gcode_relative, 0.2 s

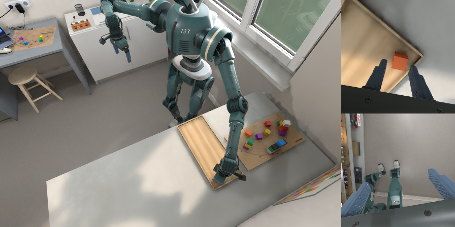R 348 -229 355, 0 0 -100, 0 -100 0, 110. L 435 601 66, 0 0 -100, 99 11 0, 42. Base. Camera 763 606 1050, -37 -40 -83, -70 72 -3

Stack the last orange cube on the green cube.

T2 G91 G1 X3.3 Y-0.5 Z-2.8 A0.0 B0.0 C-0.2 S41.9
